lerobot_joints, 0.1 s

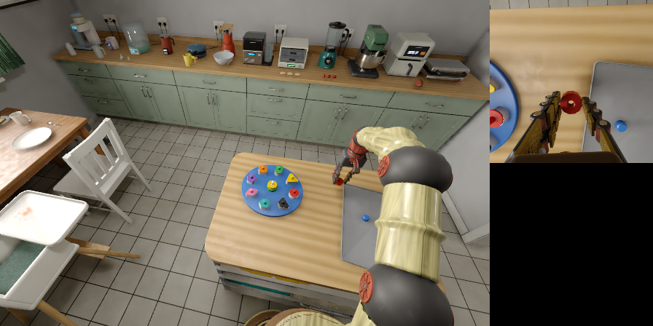R joints 2 40 19 65 0 55 -10, 762 -26 127, 1 -1 -100, 14 -99 1, 38. Torso joints 307. Base. Camera 55 217 916, 62 22 -75, 33 -94 0
{"j1.pos": 2.0, "j2.pos": 39.9, "j3.pos": 19.5, "j4.pos": 64.9, "j5.pos": -0.4, "j6.pos": 54.8, "j7.pos": -10.1, "grip.pos": 29, "t1.pos": 306.6, "forward.pos": 0.0, "left.pos": 0.0, "turn_left.pos": 0.0}

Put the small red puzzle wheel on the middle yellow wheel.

{"j1.pos": -2.3, "j2.pos": 37.7, "j3.pos": 20.7, "j4.pos": 67.5, "j5.pos": 0.1, "j6.pos": 53.4, "j7.pos": -10.6, "grip.pos": 23, "t1.pos": 306.5, "forward.pos": 0.1, "left.pos": 0.3, "turn_left.pos": 0.0}
